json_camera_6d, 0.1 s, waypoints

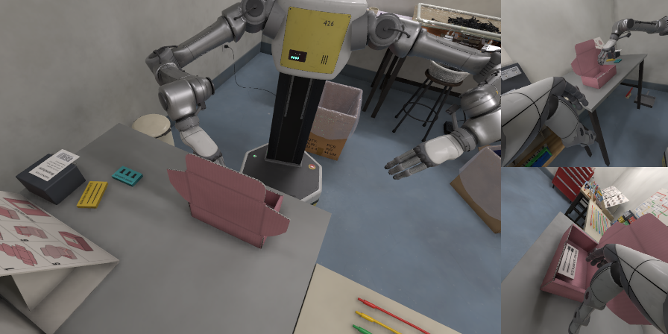R -129 21 758, -14 77 63, 77 48 -42, 104, tips 8 -19 129, 25 121 130, 7 121 131, -11 122 126. L 432 -4 749, -42 44 79, 80 -22 56, 54, tips 13 -16 134, 25 -86 136, 6 -86 135, -11 -86 131. Base. Camera 1484, 6 -67 -74
{"right": {"position": [-0.129, 0.021, 0.758], "rotation": [0.626, -0.423, 0.655, 0.768, 0.480, -0.424], "gripper": 0.104, "thumb": [0.008, -0.019, 0.129], "index": [0.025, 0.121, 0.130], "middle": [0.007, 0.121, 0.131], "ring": [-0.011, 0.122, 0.126]}, "left": {"position": [0.432, -0.004, 0.749], "rotation": [-0.425, -0.867, 0.260, 0.800, -0.225, 0.557], "gripper": 0.054, "thumb": [0.013, -0.016, 0.134], "index": [0.025, -0.086, 0.136], "middle": [0.006, -0.086, 0.135], "ring": [-0.011, -0.086, 0.131]}, "base": [0.000, 0.000, 0.000]}

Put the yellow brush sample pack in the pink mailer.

{"right": {"position": [-0.199, -0.008, 0.766], "rotation": [0.741, -0.333, 0.582, 0.651, 0.568, -0.504], "gripper": 0.104, "thumb": [0.007, -0.026, 0.126], "index": [0.025, 0.118, 0.131], "middle": [0.007, 0.118, 0.132], "ring": [-0.011, 0.120, 0.128]}, "left": {"position": [0.433, -0.004, 0.750], "rotation": [-0.425, -0.867, 0.261, 0.800, -0.225, 0.556], "gripper": 0.054, "thumb": [0.013, -0.016, 0.134], "index": [0.025, -0.086, 0.136], "middle": [0.006, -0.086, 0.135], "ring": [-0.011, -0.087, 0.131]}, "base": [0.000, 0.000, 0.000]}
